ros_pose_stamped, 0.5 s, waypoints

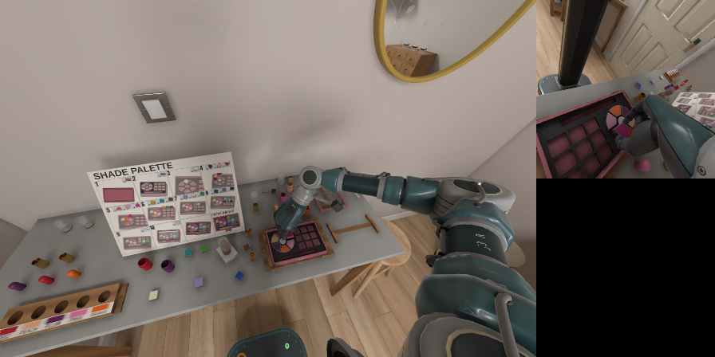R 403 -154 47, 0 0 -100, -51 86 0, 11, tips 15 29 125, 15 66 125, 6 43 71, -10 40 63, -21 39 57. Base. Camera 132 -22 629, 68 -15 -72, -22 -98 0
pose: {position: {x: 0.4029, y: -0.1538, z: 0.0471}, orientation: {x: -0.263, y: 0.965, z: 0.002, w: 0.001}}
gripper: {position: 0.0109}
thumb: {thumb_x: 0.0152, thumb_y: 0.0286, thumb_z: 0.1246}
index: {index_x: 0.0151, index_y: 0.0656, index_z: 0.1252}
middle: {middle_x: 0.0060, middle_y: 0.0433, middle_z: 0.0711}
ring: {ring_x: -0.0096, ring_y: 0.0404, ring_z: 0.0633}
little: {little_x: -0.0214, little_y: 0.0391, little_z: 0.0571}
base: {forward: 0.0000, left: 0.0000, turn_left: 0.000}

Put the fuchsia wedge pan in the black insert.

pose: {position: {x: 0.4045, y: -0.1543, z: 0.0385}, orientation: {x: -0.259, y: 0.966, z: 0.003, w: 0.001}}
gripper: {position: 0.0000}
thumb: {thumb_x: 0.0153, thumb_y: 0.0319, thumb_z: 0.1246}
index: {index_x: 0.0152, index_y: 0.0624, index_z: 0.1250}
middle: {middle_x: 0.0058, middle_y: 0.0433, middle_z: 0.0709}
ring: {ring_x: -0.0097, ring_y: 0.0406, ring_z: 0.0637}
little: {little_x: -0.0211, little_y: 0.0391, little_z: 0.0577}
base: {forward: -0.0001, left: -0.0001, turn_left: 0.000}
